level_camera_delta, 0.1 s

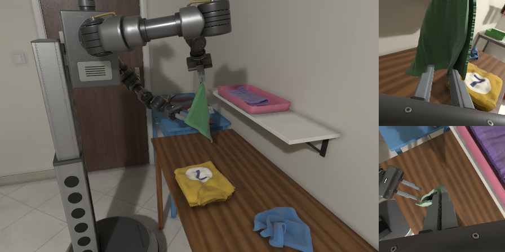R 64 238 1185, 18 86 47, 98 -19 -2, 3. L -7 461 1232, 80 20 -56, -57 0 -82, 26. Base. Camera 699, 0 38 93, 100 -1 0

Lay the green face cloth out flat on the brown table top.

R500500500500500500501 L498499500500503500500 B500500500
